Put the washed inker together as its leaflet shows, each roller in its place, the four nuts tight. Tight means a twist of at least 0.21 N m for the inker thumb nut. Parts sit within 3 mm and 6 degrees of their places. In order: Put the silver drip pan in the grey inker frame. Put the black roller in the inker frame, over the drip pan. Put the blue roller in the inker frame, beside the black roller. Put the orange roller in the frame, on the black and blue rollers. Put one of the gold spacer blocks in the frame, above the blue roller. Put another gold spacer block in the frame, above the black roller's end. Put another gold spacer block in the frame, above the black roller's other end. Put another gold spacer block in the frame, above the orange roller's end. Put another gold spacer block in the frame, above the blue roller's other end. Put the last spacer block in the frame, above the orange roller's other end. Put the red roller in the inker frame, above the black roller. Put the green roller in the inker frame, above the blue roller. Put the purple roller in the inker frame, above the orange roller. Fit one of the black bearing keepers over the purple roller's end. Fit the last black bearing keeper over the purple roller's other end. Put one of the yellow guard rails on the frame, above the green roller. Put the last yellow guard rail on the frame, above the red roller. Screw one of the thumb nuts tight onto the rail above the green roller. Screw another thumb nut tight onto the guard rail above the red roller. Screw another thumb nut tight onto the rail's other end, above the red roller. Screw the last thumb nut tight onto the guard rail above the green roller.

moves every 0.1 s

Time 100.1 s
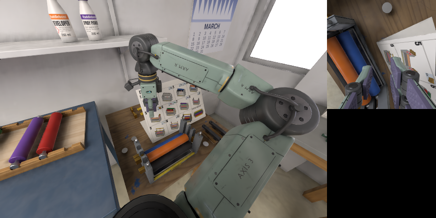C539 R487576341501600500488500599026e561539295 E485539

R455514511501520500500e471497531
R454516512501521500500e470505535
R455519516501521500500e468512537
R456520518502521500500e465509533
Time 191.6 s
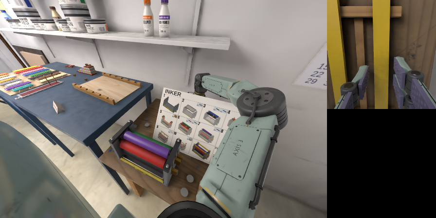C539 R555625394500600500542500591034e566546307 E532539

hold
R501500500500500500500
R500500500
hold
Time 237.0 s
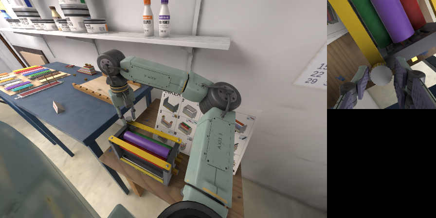C539 R459587341500600500417500444036e544549322 E532539

R500499500500446500500
R500500500500465500500
R500501500500487500500
hold
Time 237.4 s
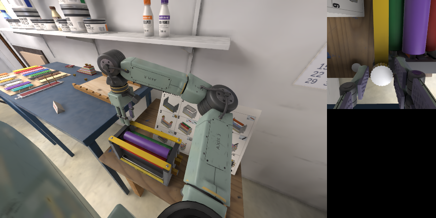C539 R459587341500600500456500410036e544552323 E532539

hold
R500500500500503500464
R500500500500509500500
R500500500500528500500
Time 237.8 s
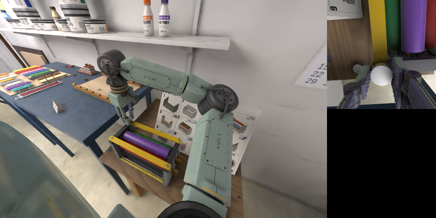C539 R459587341500600500447500415028e544552323 E532539

R500500500500547500500
R500500500500556500500
R500500500500559500500e502475488
R500500500500559500500e501481491
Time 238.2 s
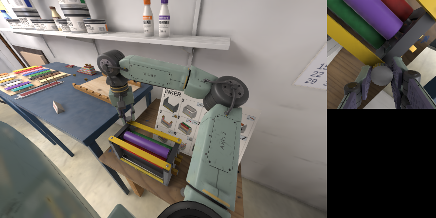C539 R459587341500600500404500472028e545543319 E532539

R500500500500557500500e500492496
R499499500500559500500e500501500
R499499500500559500500e499498499
R499499501500558500500e500499500
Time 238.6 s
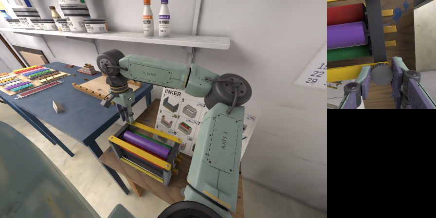C539 R459587341500600500423500563028e545541318 E532539

R500499501500558500500e500497499
R500499501500558500500e500502501
R500499501500559500500e500500500
R500499501500559500500e499500500
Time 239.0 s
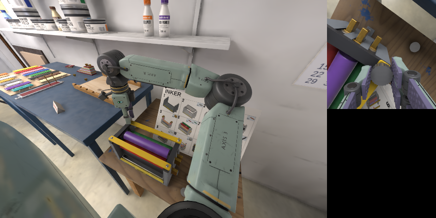C539 R459587341500600500497500600028e545541318 E532539

R500499501500559500500e499502501
R500499501500558500500e500500500
R500499501500559500500e500501501
R500499501500559500500e500497499
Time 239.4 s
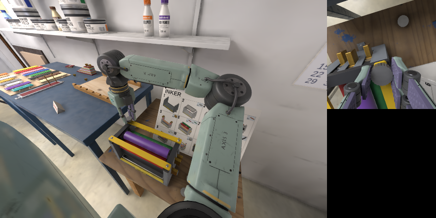C539 R459587341500600500574500567028e545542318 E532539

R501499501500559500500e500500500
R501499501500558500500e500498499
R501499501500557500500e500500500
R501499500500559500500e500501500
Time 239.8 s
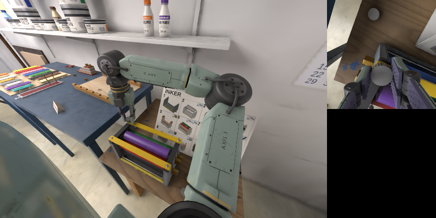C539 R459587341500600500599500487028e546541318 E532539

R501499500500558500500e500500500
R501499500500558500500e500501501
R501499500500558500500e500498499
R501499500500558500500e500490494
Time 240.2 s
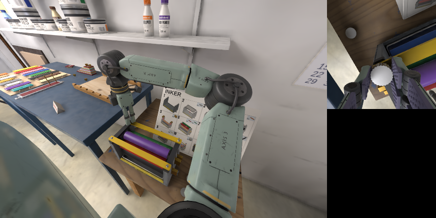C539 R459587341500600500555500416028e546541318 E532539

R501499500500554500500e500495497
R500499500500535500500
hold
R500499500500502500500
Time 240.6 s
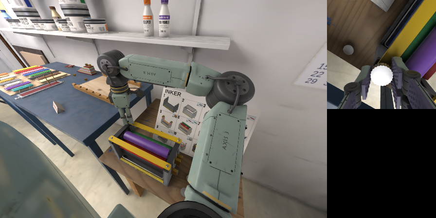C539 R459587341500600500516500401028e546539317 E532539

hold
R501499500500500500510
R501499500500497500508
R500499500500491500500e499505503
R499500500500473500500
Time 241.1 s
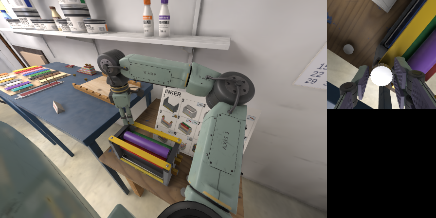C539 R460587342500600500522500402036e546540317 E532539

R500500500500455500500
R501500500500446500500e498522511
R500500500500445500500
R500501500500443499500e497512506
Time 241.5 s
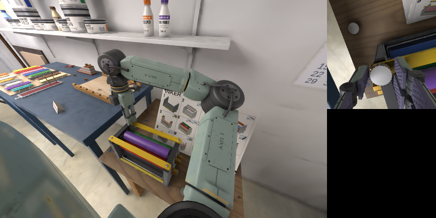C539 R460587342499600500582500442036e545548321 E532539

R500500500501444499500e499504502
R500500500500445500500e500499500
R500500500500444500500e500500500
R500500500500444500500e501499499
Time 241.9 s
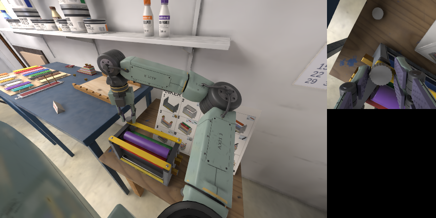C539 R460587342500600500598500521036e545549322 E532539

R500500500500444500500e500500500
R500500501500445500500e500502501
R500500500500444500500e500502501
R500500500500444500500e500502501
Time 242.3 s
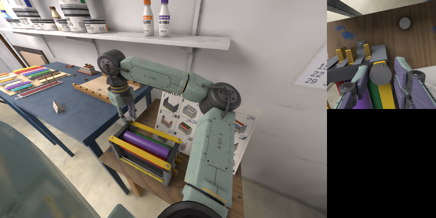C539 R460587342500600500551500586036e544550322 E532539

R500500500500445500500e500498499
R500500500500444500500e500500500
R500500500500445500500e500498499
R499500500500444500500e499499500
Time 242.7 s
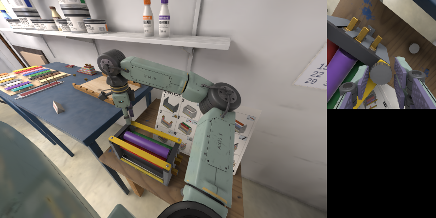C539 R460587342500600500481500598036e545550322 E532539

R500500500500445500500e500498499
R500500500500444500500
R500500500500445500500e500500500
R500500500500445500500e499499500
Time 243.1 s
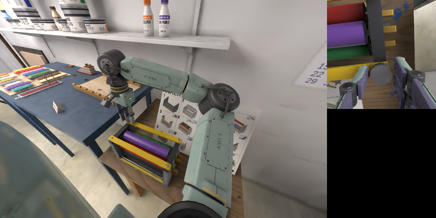C539 R459587341500600500410500544036e544550322 E532539

R500499500500448500500e501495498
R500500500500466500500
Re501495498
hold
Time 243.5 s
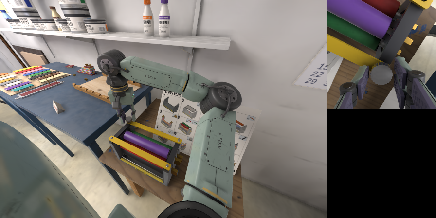C539 R459587342500600500400500495036e545549322 E532539

hold
R500500500500503500464
R500500500500509500500
R500500500500527500500
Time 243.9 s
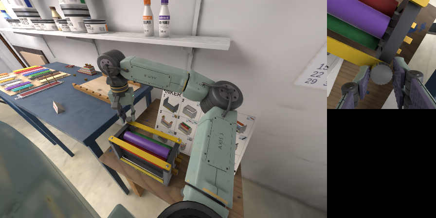C539 R459587342500600500400500501029e545548321 E532539

R500500500500546500500
R499500500500555500500
R499500500500557500500e500489494
R499500500500558500500e500495497
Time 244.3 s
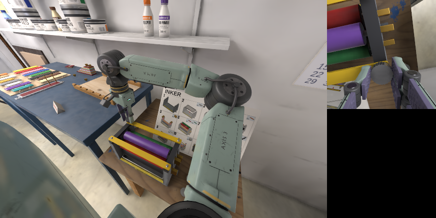C539 R460587342500600500427500568028e545541318 E532539

R499500500500558500500e500502501
R499500500500557500500e500503502
R499500500500557500500e500501501
R499500501500558500500e500499499
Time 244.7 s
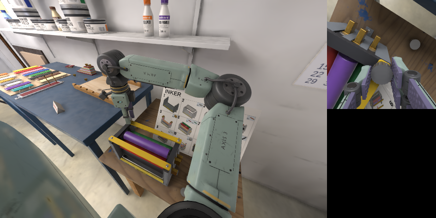C539 R460587341500600500492500600028e545541318 E532539

R499500501500557500500e500499499
R500500501501557500500e501503501
R500500501501555500500e501500500
R500500501501545500500e501498499
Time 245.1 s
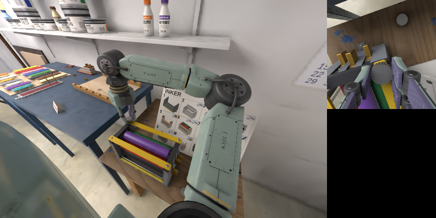C539 R460587341500600500576500565028e545541318 E532539

R500500501501533500500e500504502
R500500501500529500500
R500500501500527500500
R501500501501521500500
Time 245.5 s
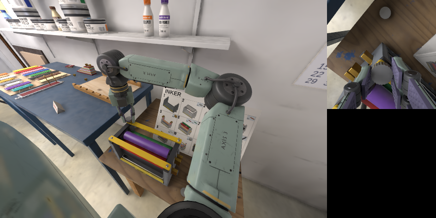C539 R459587341500600500597500525028e545540318 E532539

R501500501501513500500e501499499
R501500501500510500500
R500500500500498500500e500498499
hold
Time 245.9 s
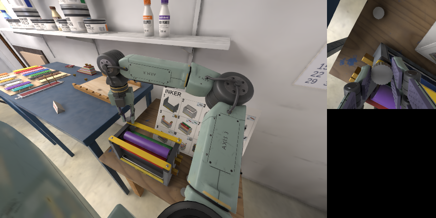C539 R459587341500600500599500511028e545540317 E532539

hold
hold
hold
R501500501500504500500e500507504
R501500501500509500500e500512506
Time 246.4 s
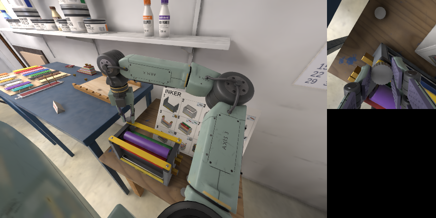C539 R459587341500600500599500516028e546541318 E532539

R501500501500512500500
R501500501500512500500
R501500501500508500500
hold
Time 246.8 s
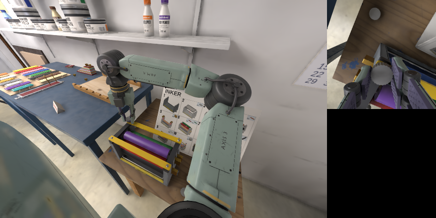C539 R459587341500600500600500501028e545542318 E532539

hold
R501500501500507500500
R501500501500512500500
R501500501500513500500
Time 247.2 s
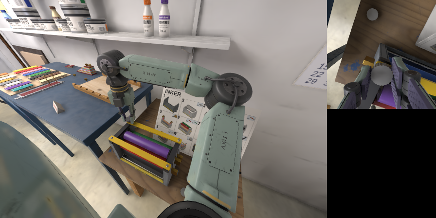C539 R459587341500600500600500492028e545541318 E532539

R501500500500512500500e501497498
R501500500500508500500
hold
hold
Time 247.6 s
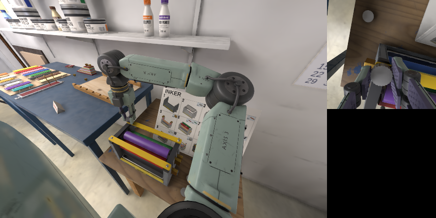C539 R460587342500600500598500482028e546540317 E532539

R501500500500501500516
hold
hold
hold
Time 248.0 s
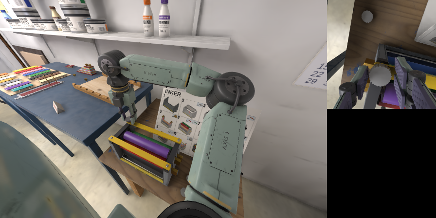C539 R460587342500600500598500481037e546540317 E532539

R499499500
hold
R500498500
R500491500
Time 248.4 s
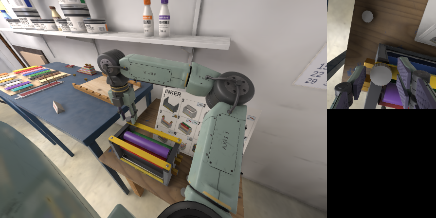C539 R460587342500600500598500481044e546540317 E532539

R500482500
R500477501500497500500
R499478502500492499500
R499486506500482499500
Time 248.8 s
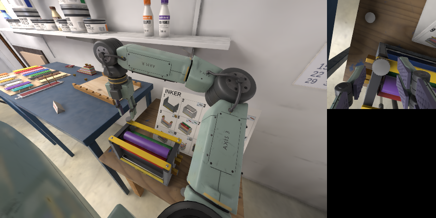C539 R460579342500600500599500484044e544536316 E532539

R498495508500473500500
R498499511500465500500
R497500512500461500500e492518513
R497500513500459500500e491519513
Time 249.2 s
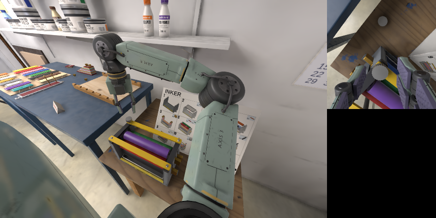C539 R459576346500600500594500534044e541542320 E532539

R497501514500458500500
R498501513500458500500e492508506
R498500512500458500500e494500502
R497499513501458500500e493501503
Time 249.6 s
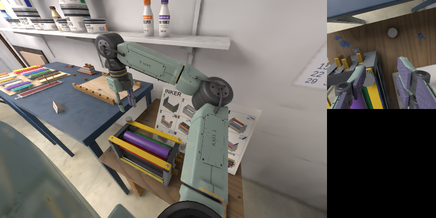C539 R458577351500600499562500578044e537546323 E532539

R497500513501458500500e493503504
R497501513500458500500e494498501
R498502513500459500500e494499501
R498508511500463500500
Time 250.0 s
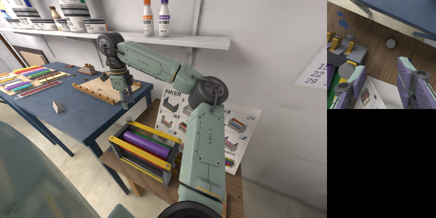C539 R456577357500600500505500600044e534546324 E532539

R498517509500469500500e499507503
R498529509500472500500e503507502
R499539509501473500500e505515504
R499547508501476500500
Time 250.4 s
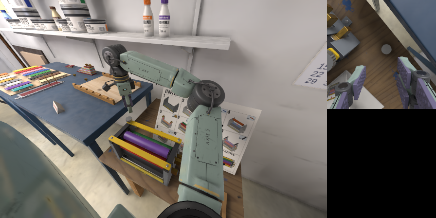C539 R455588362500600500455500589044e535551326 E532539

R499551506500479500500
R499549505500482500500
R499544505500485501500
R499534503500488501500
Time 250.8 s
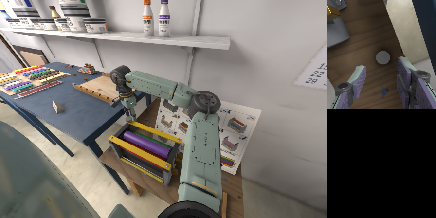C539 R455609364500600500432500574044e537562329 E532539

R499523502500492500500
R500511501501496500500
R500503500
R500500500500500500500
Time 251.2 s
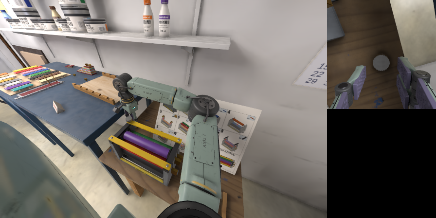C539 R455615365500600500427500568044e537566329 E532539

hold
hold
R500506500
R500513500
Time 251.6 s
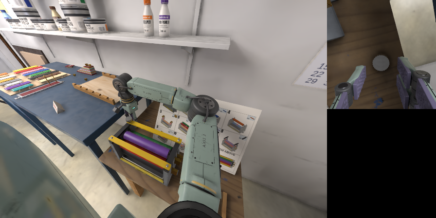C539 R455615365500600500427500568044e537566329 E532539

R501520500
R500522500
R500518499
R500513499
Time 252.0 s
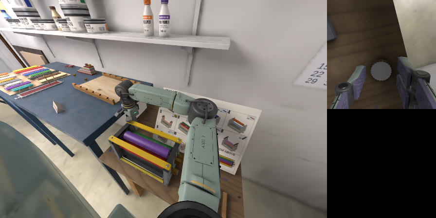C539 R455624365500600500427500568044e538570329 E532539

R500507500
hold
hold
hold
R500500500500500500460
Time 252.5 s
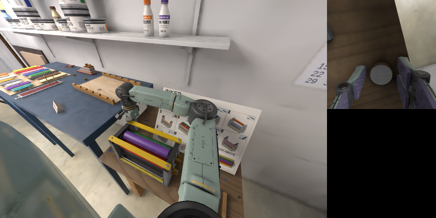C539 R455626365500600500427500568044e538571329 E532539

R500500500500500500460
R500500500500500500460
R500500500500500500462
hold
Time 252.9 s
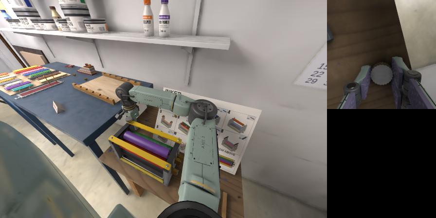C539 R455626365500600500427500568029e538571329 E532539

hold
R500495500
R500486500
R500473498500498500500
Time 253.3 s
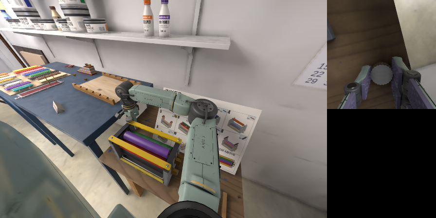C539 R455624365500600500427500568028e538569329 E532539

R499460495500495500500
R499452492500491500500
R498448490500487500500e497470495
R498446488500484500500e497463492
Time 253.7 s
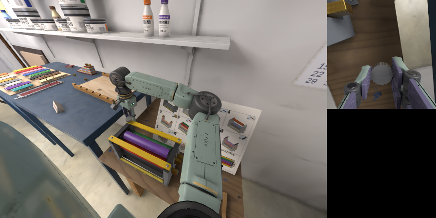C539 R454607362500600500420500561028e537559328 E532539

R498447486499483500500e495466492
R498449485499483500500e493474494
R498451486500483499500
R498461486500483499500
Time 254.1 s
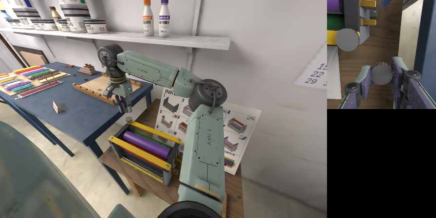C539 R454585356500600500408500539028e535547325 E532539

R497473483500480500500
R497487479500475500500
R496495473499467500500
R495499469499462500500e503496497
